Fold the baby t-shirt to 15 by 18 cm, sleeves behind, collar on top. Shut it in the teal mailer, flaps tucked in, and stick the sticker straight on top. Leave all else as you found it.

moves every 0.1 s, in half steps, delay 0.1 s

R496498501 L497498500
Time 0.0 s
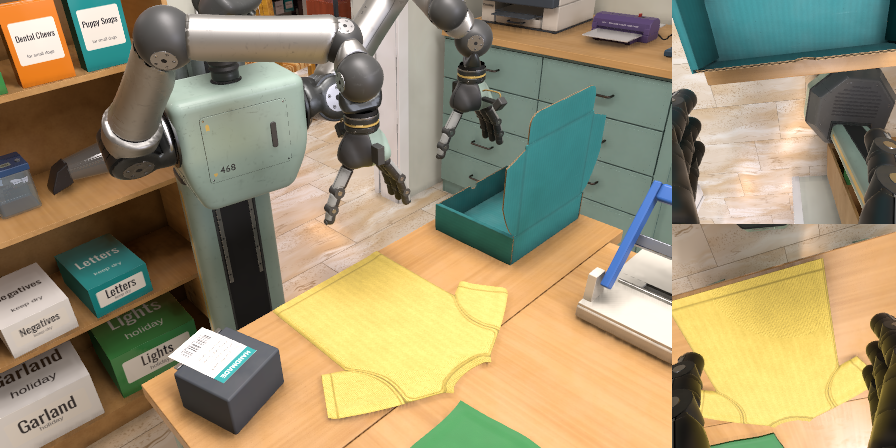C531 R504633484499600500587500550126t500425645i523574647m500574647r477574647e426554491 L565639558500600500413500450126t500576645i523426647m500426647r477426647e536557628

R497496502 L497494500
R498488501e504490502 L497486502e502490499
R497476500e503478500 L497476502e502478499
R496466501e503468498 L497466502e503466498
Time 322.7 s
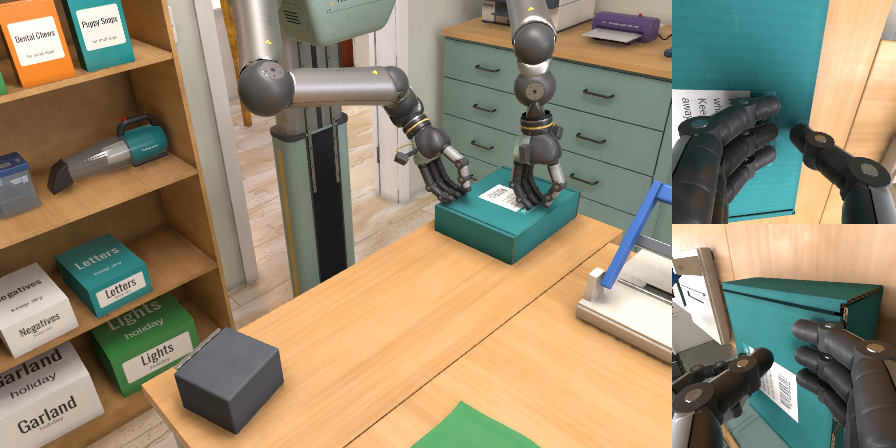C531 R554651527549568446454573551016t500482645i523516646m500516647r477516647e461584510 L595653515512598487567483428008t500514645i523488647m500488647r477487647e593555593

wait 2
R500500503 Lm500497500
R500504503 Lr500498500
R501508502 Li500497500
R501508502
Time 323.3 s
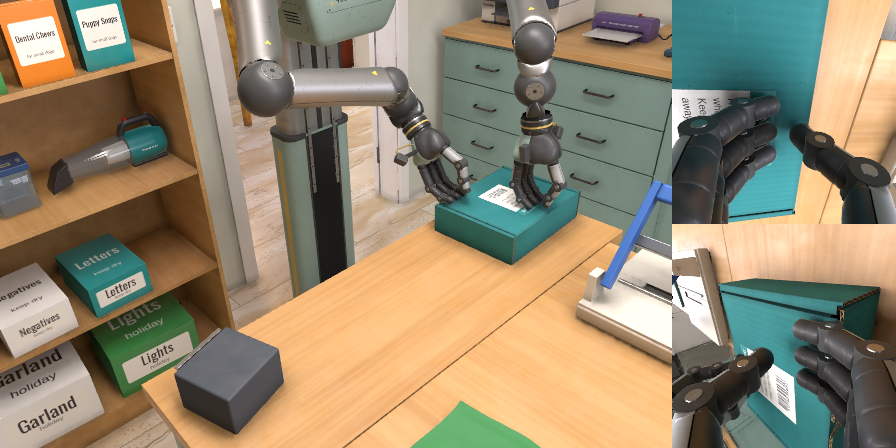C531 R554652528549568446454573551016t500482645i523516646m500516647r477516647e461583510 L595653515512598487567483428009t500514645i523488647m500486647r477487647e593555593

R500508500 L498504504m500499501
R500508500 L498506504
R500508500 Lm500499501
Ri500503501m500503501 Li500498501
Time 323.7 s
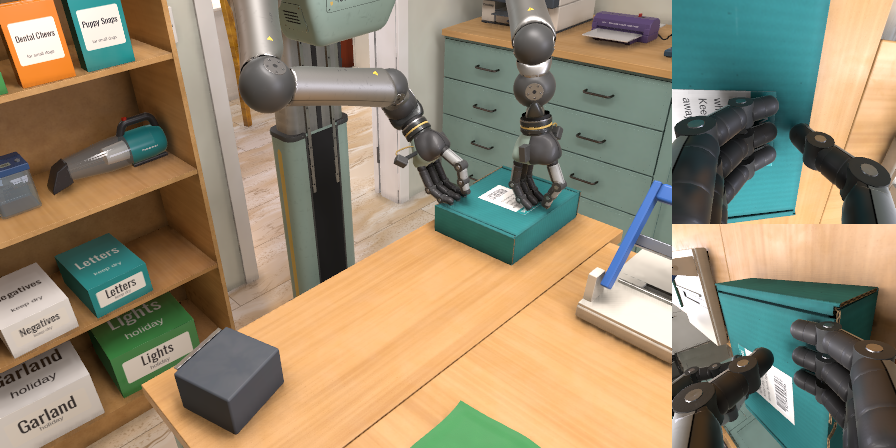C531 R554653528549568446454573551014t500482645i523514646m500514646r477514646e462581509 L594654516512598487567482428009t500514645i523487646m500487646r477487646e593556593

Rr500504501
Rm500504501 Lr500498501
Ri500504502r500505502 Li500499501
Ri500505502m500505501
Rr500506502
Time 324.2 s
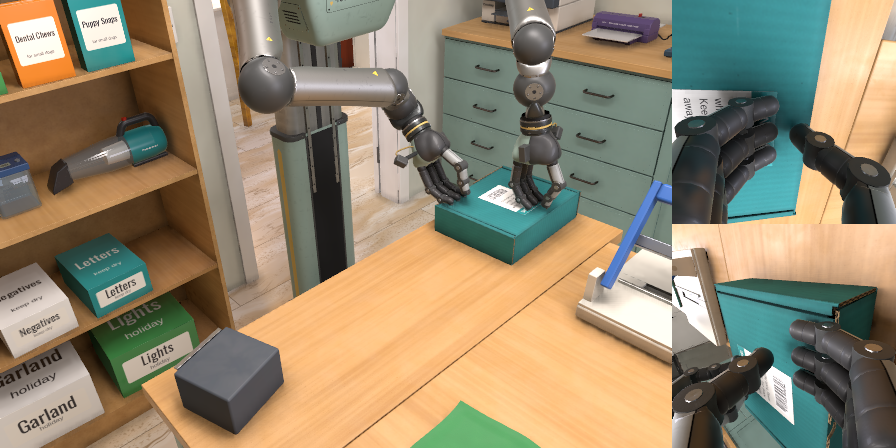C531 R554653528549569446454573551014t500482645i523514646m500514646r477514646e462582509 L594654516512598487567483428008t500514645i523487646m500488646r477488646e593556593

Ri500505501m500506501
Ri500505501
Ri500506501m500506502 L498506504
R501506502m500506502r500506502 L497506510i500499501
Rm500506502 L494504515i500499502r500497502
R501504502r500506501 L490504520i500498502
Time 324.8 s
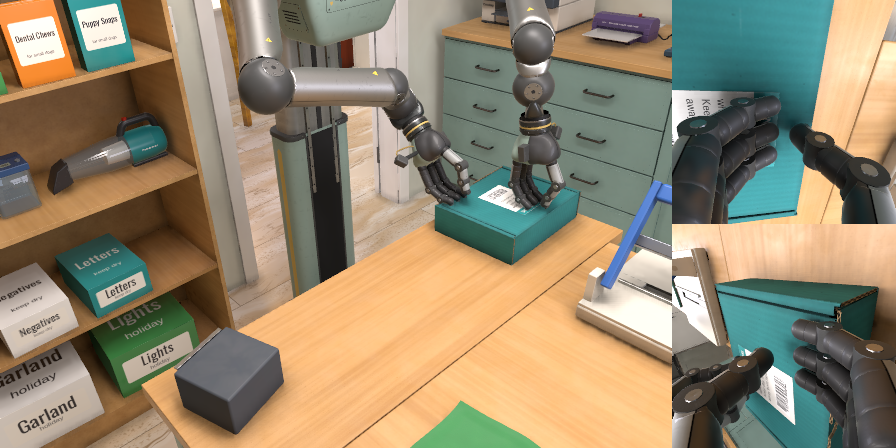C531 R554653528549569446454573551015t500482645i523515647m500515647r477515647e462582509 L594654516512598487567482428007t500514645i523488646m500488646r477488646e594556593

Rm500506501 L484504522m500497502
Ri500505501 L481504524i500496502
L479504526r500496501
L480506527i500496501r500496501
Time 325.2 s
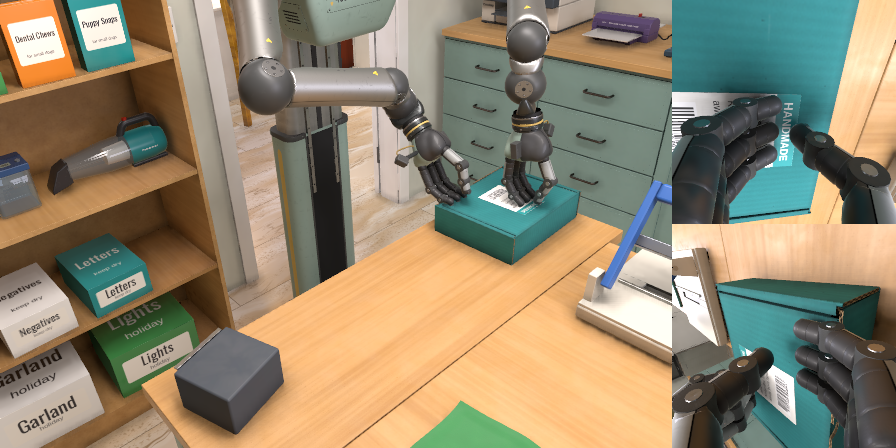C531 R554652527549569446454573551016t500482645i523517647m500517647r477517647e462582510 L591653520512598487567482428008t500514645i523489647m500488647r477488647e597555596

Rm500504501r500504501 L478506527i500495501r500496501
L478504527m500496501
L478504527
Ri500503501 L478504527
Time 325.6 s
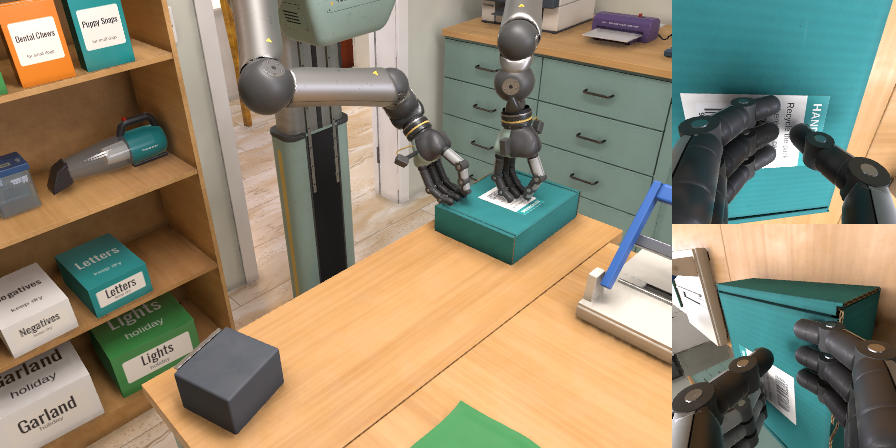C531 R554652527549569446454573551017t500482645i523517647m500517647r477517647e462582510 L586653525512598487567482428008t500514645i523488647m500488647r477487647e601555599

Rr500503501 L478506527
Rm500503501 L478506527
L478504527i500496501
L478504527
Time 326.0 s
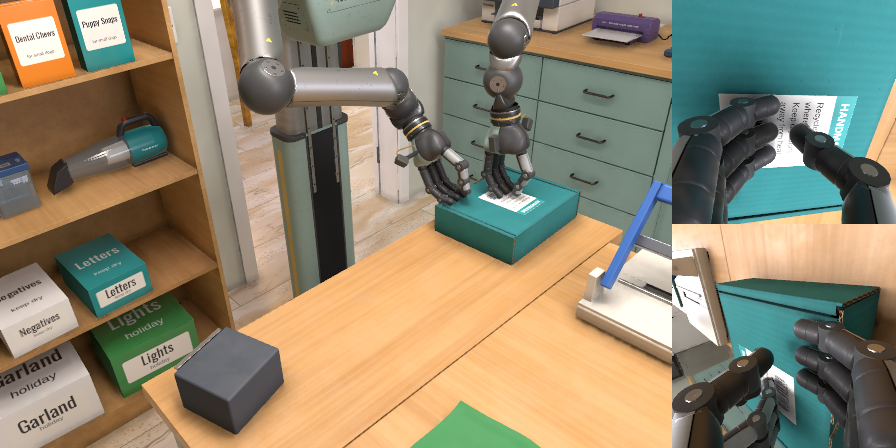C531 R554652527549569446454573551016t500482645i523516647m500516647r477516647e462582509 L582654530512598487567482428008t500514645i523488647m500488647r477487647e602556600

L481504524
L483504520
L484504519m500497500
L486504515i500497500
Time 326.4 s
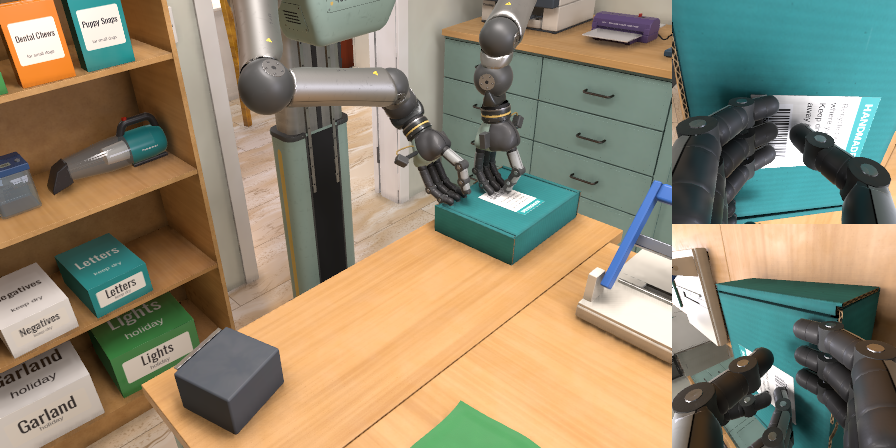C531 R554652527549569446454573551016t500482645i523516647m500516647r477516647e462582509 L579654534512598487567482428008t500514645i523487647m500487647r477487647e604556602

Ri500503500 L487504510
L486504501r500497501
L484504495i500498501r500497501
Ri500503501r500503500 L486504491i500499501
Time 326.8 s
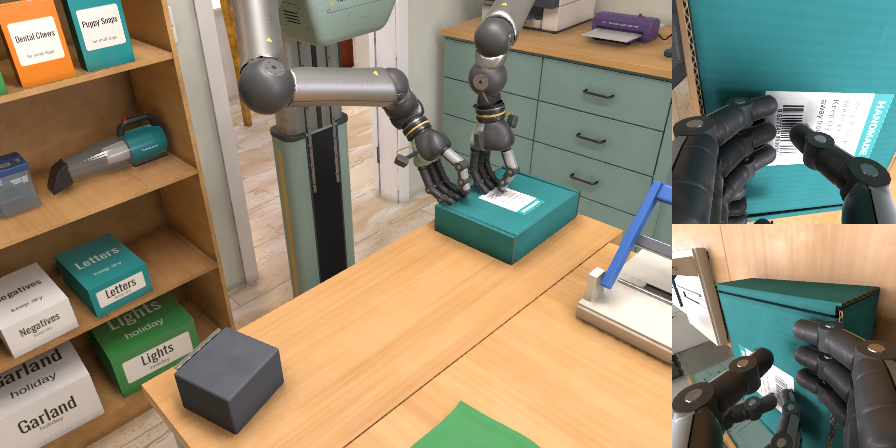C531 R554653527549569446454573551016t500482645i523516646m500516647r477516647e462582509 L576654535512598487567483428010t500514645i523486646m500486646r477487647e604556602

L492502489m500499501
L500502490i500500501
L506502488m500500501
L510504487i500501500m500501500
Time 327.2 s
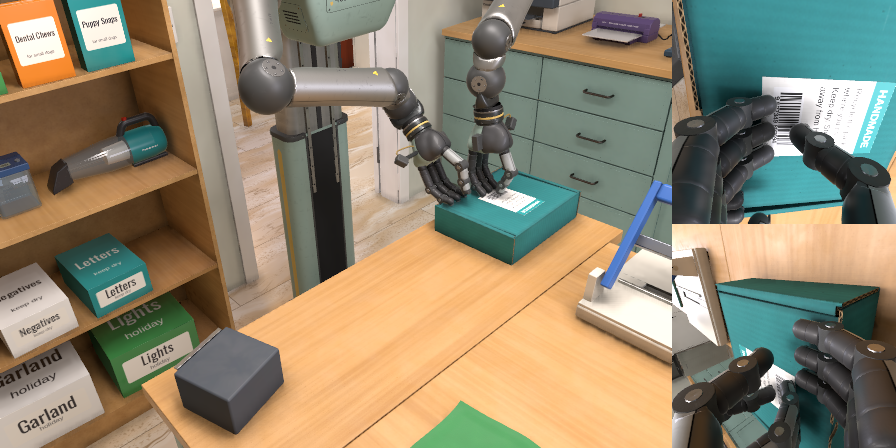C531 R554653527549569446454573551016t500482645i523516646m500516647r477516646e462582509 L575654532512599487567483427011t500514645i523485647m500485647r477486647e602557600

R500506503m500503500r500504501 L515504484i500501500m500502500r500500501
L518504481i500501500r500501500
L520504480i500501500
Rr500504502 L522504479i500501500m500501500
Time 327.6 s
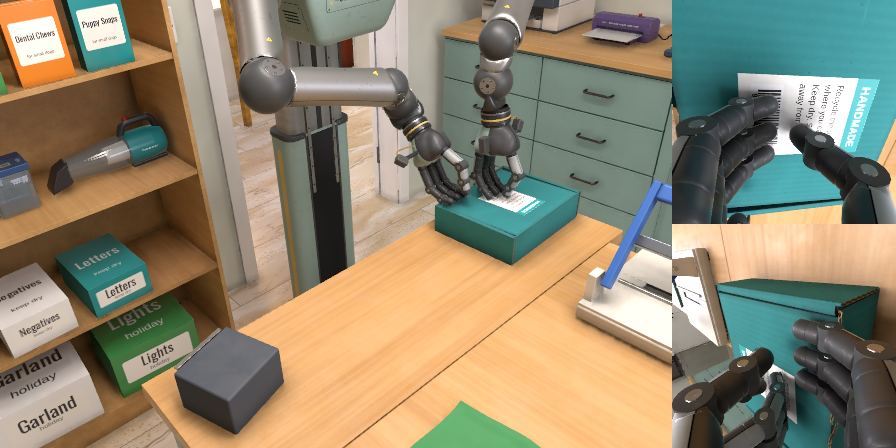C531 R554653527549568446454573551015t500482645i523516646m500515646r477515646e462582509 L578654528511599487567483427009t500514645i523487647m500487647r477486647e600557599

Rm500504501 L522502479i500501500r500501500
L522504479
L522504479
L522504479
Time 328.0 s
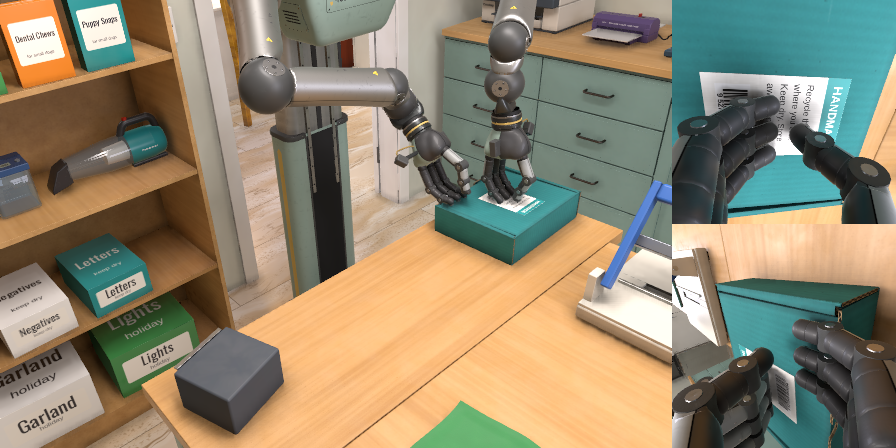C531 R554653527549568446454573551015t500482645i523516646m500515646r477516647e462582509 L583654524511599487567483427008t500514645i523488647m500488647r477487647e598556597

Rm500504502r500504501 L522504479
L522504479
L522504479
Rm500504501 L520504480
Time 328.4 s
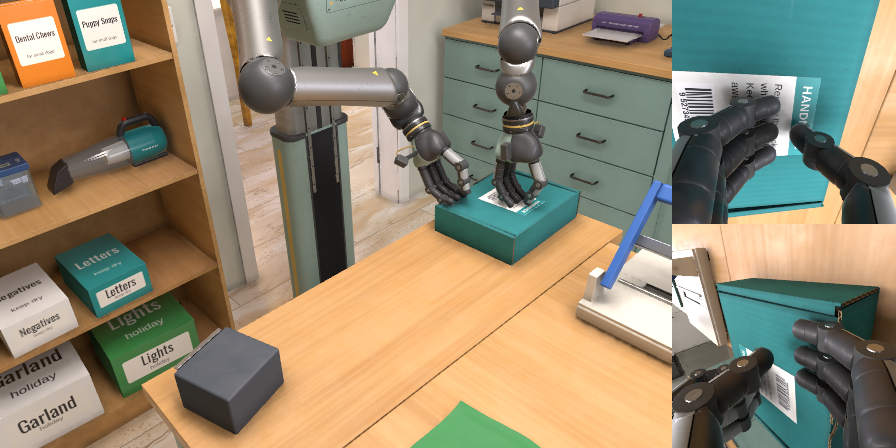C531 R554653527549568446454573551016t500482645i523516646m500516647r477516647e462582509 L587654519511599488567483427008t500514645i523488647m500488647r477487647e595556595

Ri500504502 L518504481
L517504482
L513504488
Ri500503501 L511504492
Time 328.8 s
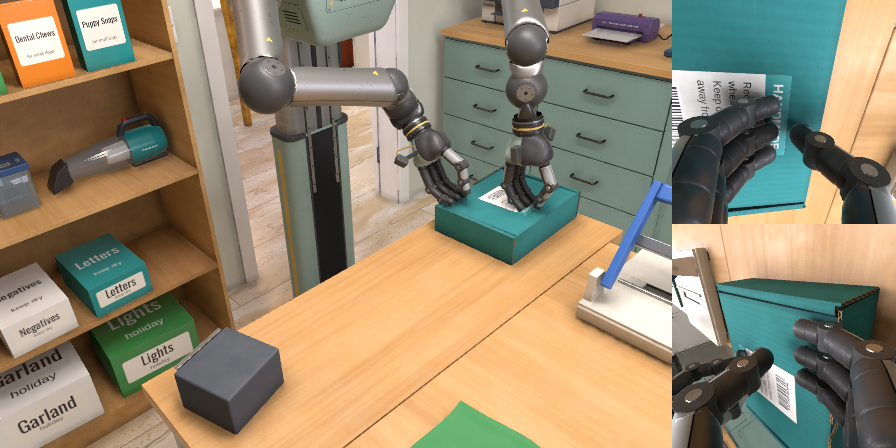C531 R554653527549568446454573551016t500482645i523516647m500516647r477516647e462582509 L591654515511599488567483427008t500514645i523488647m500488647r477487647e592557592

L506504495m500499500
Ri500503500r500504500
hold
L501504502
Rm500504500r500505501 Li500499500
R500504503t500499500i500505500m500505500r500506501 L501502502t500501500i500498500m500498500r500499500
R500500503 L501498502
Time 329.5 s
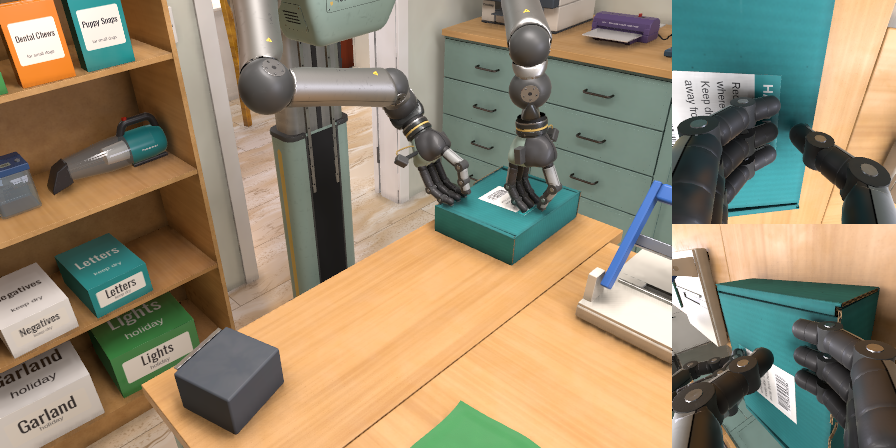C531 R554653527549568446454573551015t500482645i523516647m500516646r477515646e462582510 L592654514511599487567483427008t500514645i523488646m500487646r477488647e590557591

R500494503t500498500i500506501m500507501r500507501 L501494502t500502500i500497500m500497500r500498500
R498490504i500505501 L500488503m500498500r500498500
R499486506t500498500i500505501m500506501r500506501 L498482504t500503500i500498500r500498500
R499482506i500501500m500502500r500503501 L496480505
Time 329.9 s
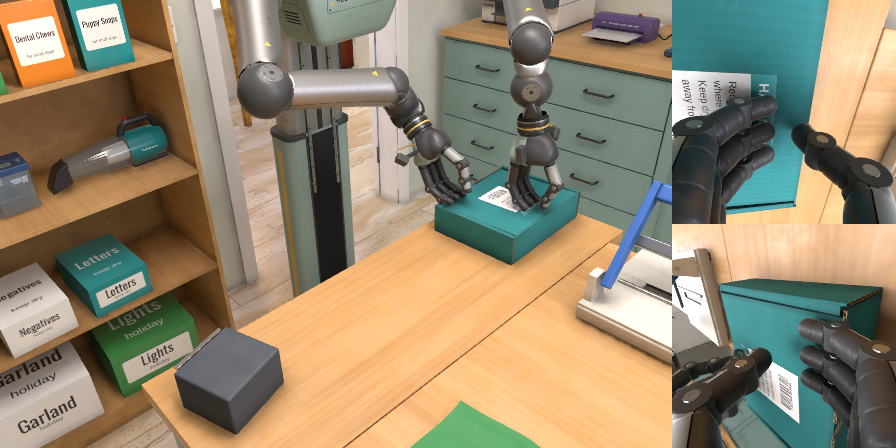C531 R554651527549569446454573551023t500481645i523521647m500521647r477521647e461584510 L592652513512599487567483428013t500515645i523485646m500485646r477486647e591556592

R499480506t500498500m500499500r500499500 L498482504t500503500i500498500m500498500r500497500
R499480506t500498500i500499499 L500482503r500498500
R500480503t500496500i500501499m500500499r500500499 L501480504t500503500i500497500m500497500r500496500
R498480501 L501478504t500503500i500497500m500497500
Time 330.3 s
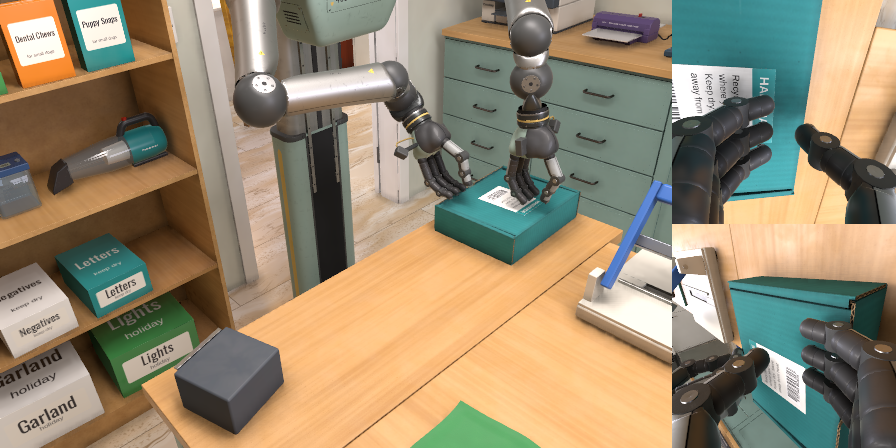C531 R554648528549568446454573551025t500479645i523521647m500521647r477522647e458589513 L592648513512598487567483427017t500518645i523483647m500483646r477483647e592554592

R498480501t500497500i500502500m500502500r500502500 L502476509t500503500i500497500m500497500r500497500
R496478501t500496500i500503500m500504500r500503500 L502474513t500504500i500496500m500496500r500496500
R493478498r500503500 L504472519r500497500
R490478493t500494500i500505500m500505500r500505500 L504470525t500506500i500495500m500494500r500495500
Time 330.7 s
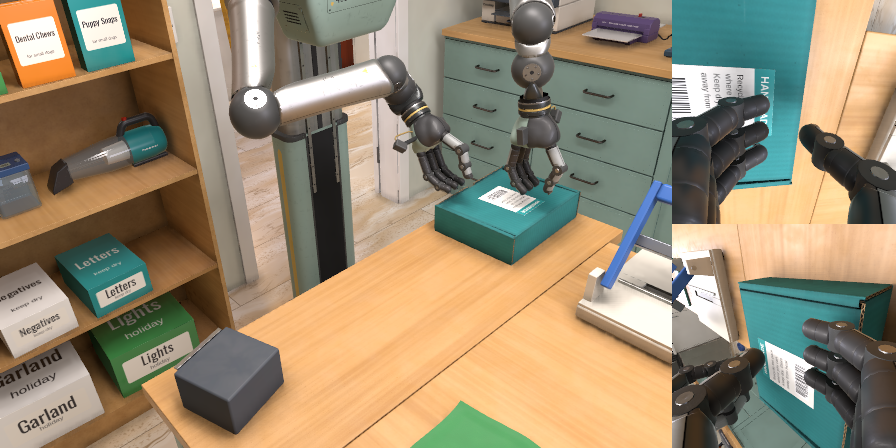C531 R553643527549568446454573551031t500475645i523524646m500524646r477524647e454597518 L592643515512598487567483427025t500522645i523479647m500479646r477479647e594551593

R486478488t500497500i500503500m500502500r500502500 L507468532t500503500i500498500m500497500r500498500
R484478485t500495500i500505500m500504500r500505500 L509468538t500505500i500495500m500495500r500495500
R481476482t500498500i500502500m500502500r500502500 L509466543t500503500i500497500m500498500r500498500e531472532
R477476480t500495500i500505500m500505500r500505500e474500499 L510466547t500505500i500495500m500495500r500495500e531462532
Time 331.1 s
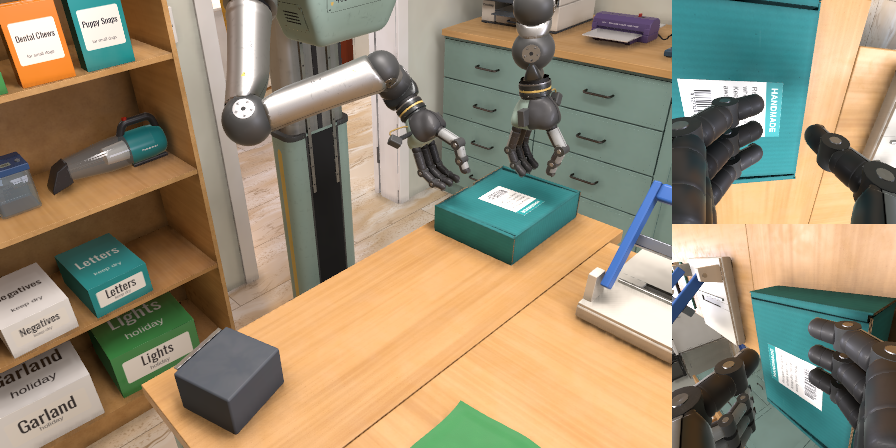C531 R550639523549568446454573551040t500470645i523528646m500528647r477528647e449602522 L594636522512598487567482428034t500527645i523475647m500474647r477475647e601547599

R475478476t500498500i500502500m500502500r500502500e473502500 L513468550t500503500i500498500m500498500r500498500e530458533
R475480476t500495500i500505500m500505500r500505500e473500498 L512470553t500505500i500495500m500495500r500495500e528454534
R474480475t500498500i500502500m500502500r500502500e473488490 L511470554t500503500i500498500m500498500r500498500e525454536
R475482474t500495500i500505500m500505500r500505500e472478483 L511472554t500505500i500495500m500495500r500495500e522456536
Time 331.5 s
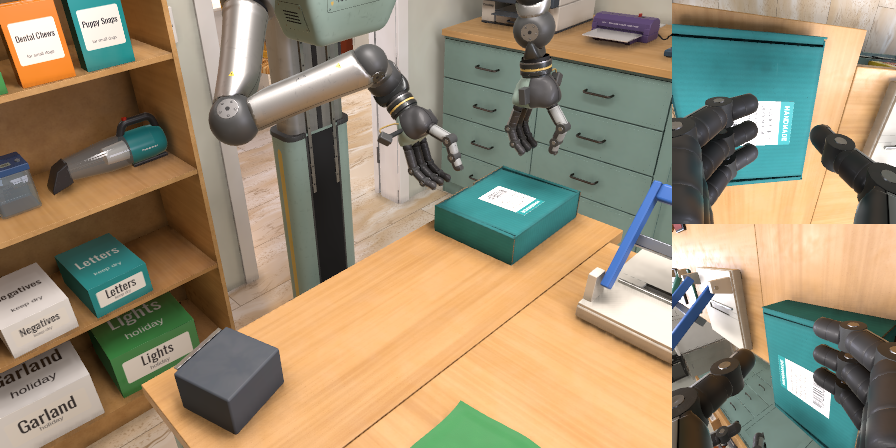C531 R545635517549568446454573550048t500467645i523532646m500532647r477532647e443602523 L597629532512598487567482428043t500531645i523471647m500470647r477471647e609537607

R476482475t500497500i500502500m500502500r500502500e471474482 L511476552t500502500i500498500m500498500r500498500e519462536
R479482476500498500500t500494500i500505500m500505500r500505500e469470486 L510480547t500505500i500495500m500495500r500495500e519474536
R480484477t500497500i500502500m500502500r500502500e469472486 L509484546t500503500i500498500m500498500r500497500
R482486479t500495500i500505500m500505500r500505500e472474489 L509484543498502501500t500506500i500495500m500495500r500495500
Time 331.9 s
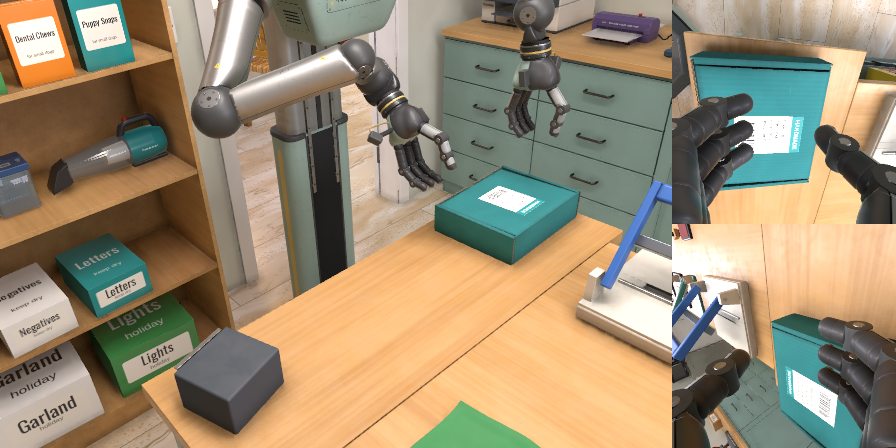C531 R539631510550568446454573550057t500462645i523536646m500536647r477536647e434595519 L599624544512598487567482428051t500535645i523466647m500466647r477466647e615528618

R483486480t500498500i500502500m500502500r500502500 L508484541495504504500t500502500i500498500m500498500r500498500
R483486478t500495500i500505500m500505500r500505500 L508486541495502504500t500505500i500495500m500495500r500495500
R483488478t500497500i500502500m500502500r500502500 L508488541497502502500t500502500i500497500m500498500r500498500
R483488478t500495500i500505500m500505500r500505500 L507488540497502502500t500506500i500495500m500495500r500495500
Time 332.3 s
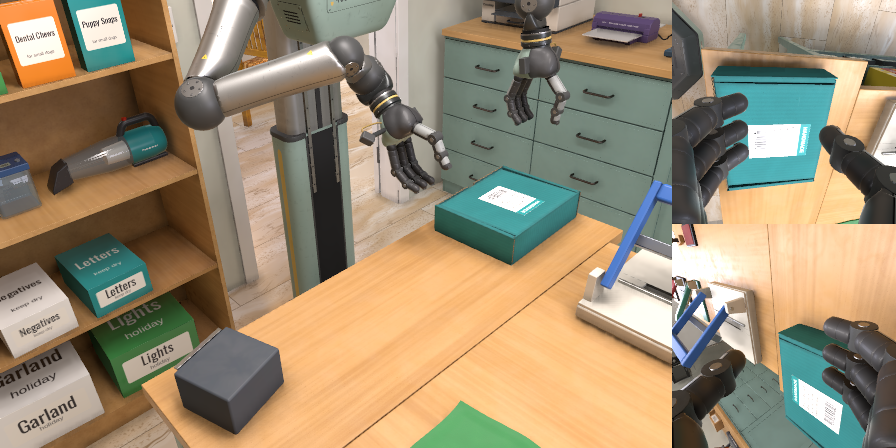C531 R536629506550568446454573550063t500459645i523540646m500540647r477540647e429591518 L601622551510598484566481427058t500539645i523463647m500463647r477463647e620527626

R483490478t500498500i500502500m500502500r500502500 L505488536497502502500t500503500i500498500m500498500r500498500
R485490476t500495500i500505500m500505500r500505500 L506488535497502502500t500505500i500495500m500495500r500495500
R484492479t500497500i500502500m500502500r500502500 L506490535497502502500t500502500i500498500m500498500r500498500
R486490481t500494500i500505500m500505500r500505500 L505492534497502502500t500505500i500495500m500495500r500495500
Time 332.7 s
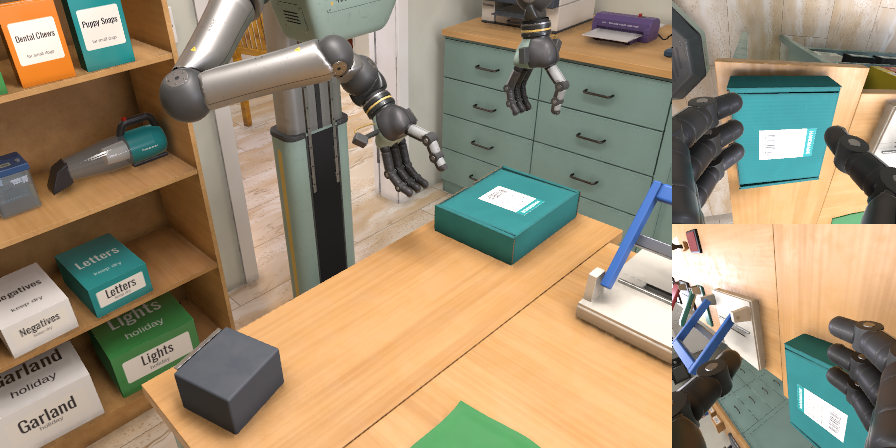C531 R533627500550568446454573550071t500455645i523544646m500543647r477544647e423586517 L602619559508598481565481426066t500543645i523459647m500459647r477459647e624526636

R487492480t500498500i500502500m500502500r500502500 L506492531497502502500t500503500i500498500m500498500r500498500
R488492481t500495500i500505500m500505500r500505500 L504492529497502502500t500505500i500495500m500495500r500495500
R488494481t500498500i500503500m500503500r500503500 L504494529497502502500t500502500i500498500m500498500r500498500
R488496484t500494500i500505500m500505500r500505500 L503494528497500502500t500505500i500495500m500495500r500495500
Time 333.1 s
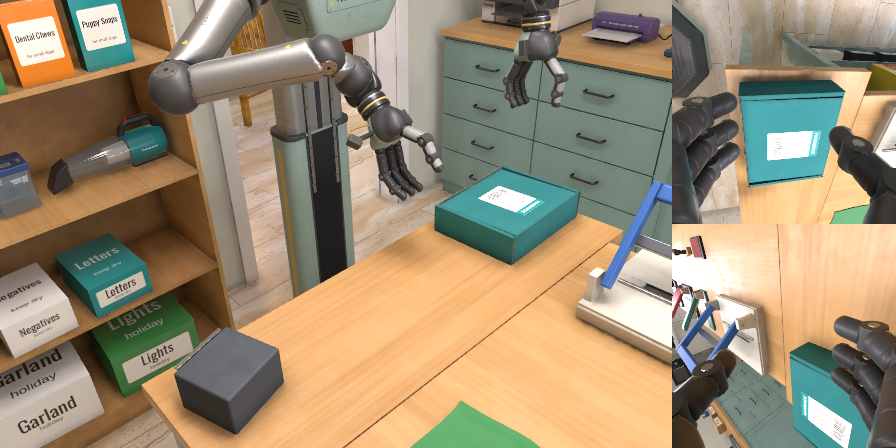C531 R530626495550568446454573550079t500451645i523548647m500547647r477548647e419583517 L603618566506597478564480426074t500546645i523455647m500455647r477455647e626527645

R489496486t500498500i500502500m500502500r500502500 L504496525497500502500t500503500i500498500m500498500r500498500
R489496486t500495500i500505500m500505500r500504500 L502498523498502501500t500506500i500495500m500495500r500495500
R492496486t500498500i500502500m500502500r500502500 L502498523498502501500t500503500i500498500m500498500r500498500
R493496488t500495500i500505500m500505500r500505500 L503498520t500505500i500495500m500495500r500495500
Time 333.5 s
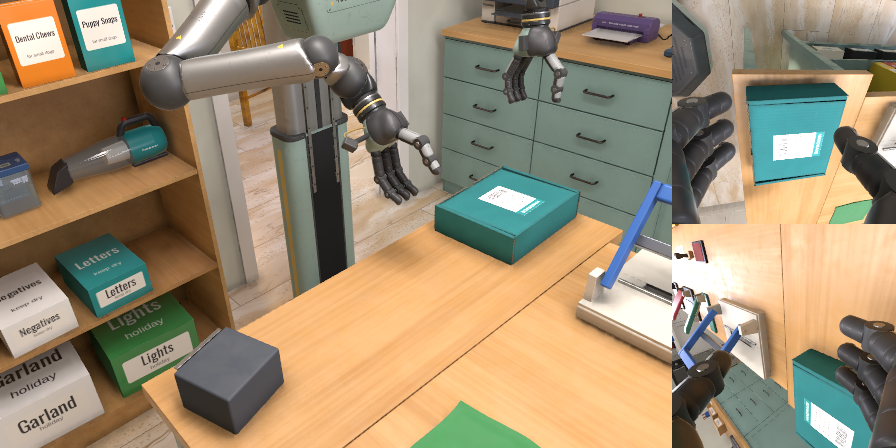C531 R528626491549568446454573550087t500447645i523552647m500552647r477551647e416580517 L604617571504597476564479426082t500551645i523451647m500451647r477451647e628527652

R493498490t500498500i500501500m500501500r500502500 L503498518498500501500t500502500i500498500m500498500r500498500
R494498492t500495500i500504500m500504500r500504500 L502498516t500505500i500495500m500495500r500495500
R495496494t500493500i500507500m500507500r500507500 L500498513498502501500t500507500i500493500m500493500r500493500
Rt500490500i500510500m500510500r500510500 Lt500510500i500490500m500490500r500490500
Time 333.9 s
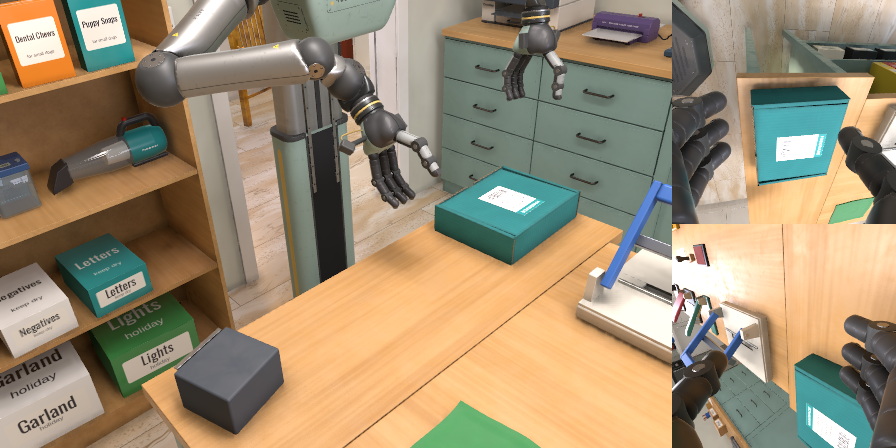C531 R527626489549568446454573550094t500444645i523555647m500555647r477555647e414578518 L605617574503597475564479426090t500554645i523447647m500447647r477447647e629528657

R498498501t500488500i500511500m500511500r500511500 Lt500511500i500489500m500489500r500489500
Rt500488500i500511500m500511500r500511500 Lt500510500i500489500m500489500r500489500
Rt500491500i500509500m500509500r500510499 Lt500513500i500489500m500489500r500489500
Rt500494500i500506500m500507500 Lt500511500i500491500m500491500r500491500
